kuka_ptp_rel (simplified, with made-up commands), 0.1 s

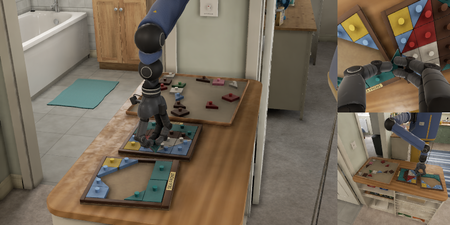R joints 95 20 -118 101 -64 0 -71, 708 -41 64, 0 0 -100, -49 -87 0, 1, tips 0 -14 159, 15 9 160, -15 10 160. Torso joints 834. Base. Camera 439 1244 777, 15 -90 -42, -99 -16 -2

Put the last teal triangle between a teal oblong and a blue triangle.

PTP_REL {A1 -0.04, A2 -1.36, A3 0.00, A4 -1.12, A5 0.05, A6 0.68, A7 -2.60}
GRIP(0.2)
SET_torso({t1 -1.2})
